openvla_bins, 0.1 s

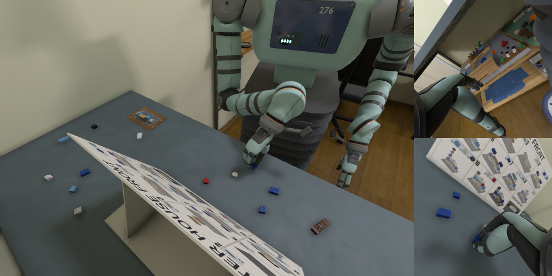R 135 77 584, 4 73 68, -86 37 -35, 4, tips 13 27 104, 13 50 105, 6 37 54. L 497 150 758, 4 73 68, 40 -64 66, 81, tips 13 10 103, 18 -89 104, 3 -90 105. Base. Camera 1286, -4 -73 -68

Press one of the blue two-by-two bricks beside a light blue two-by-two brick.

117 121 132 128 127 127 0 128 128 128 128 128 128 128 128 128 128 128 128 128 128 128 255 128 128 128 128 128 128 128 128 128 128 128 128
